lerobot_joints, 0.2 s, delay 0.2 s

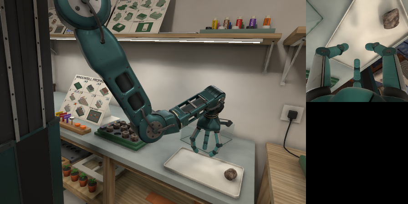R joints -33 26 90 23 -88 143, 451 285 73, -3 -8 -100, -25 -97 8, 50, tips 0 -33 152, 29 17 152, -29 17 152. Torso joints 727. Base. Camera 289 -395 421, -9 97 -24, 99 12 7
{"j1.pos": -33.0, "j2.pos": 25.6, "j3.pos": 89.7, "j4.pos": 23.4, "j5.pos": -88.3, "j6.pos": 142.6, "grip.pos": 34, "thumb_x.pos": 0.0, "thumb_y.pos": -33.4, "thumb_z.pos": 152.2, "index_x.pos": 28.8, "index_y.pos": 16.6, "index_z.pos": 152.5, "middle_x.pos": -28.7, "middle_y.pos": 16.6, "middle_z.pos": 152.3, "t1.pos": 727.0, "forward.pos": 0.0, "left.pos": 0.0, "turn_left.pos": 0.0}

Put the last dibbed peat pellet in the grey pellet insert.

{"j1.pos": -26.8, "j2.pos": 29.8, "j3.pos": 81.1, "j4.pos": 17.1, "j5.pos": -81.1, "j6.pos": 150.9, "grip.pos": 34, "thumb_x.pos": 0.0, "thumb_y.pos": -33.5, "thumb_z.pos": 152.2, "index_x.pos": 28.6, "index_y.pos": 16.2, "index_z.pos": 152.4, "middle_x.pos": -28.5, "middle_y.pos": 17.1, "middle_z.pos": 152.3, "t1.pos": 727.0, "forward.pos": 0.0, "left.pos": 0.0, "turn_left.pos": 0.0}
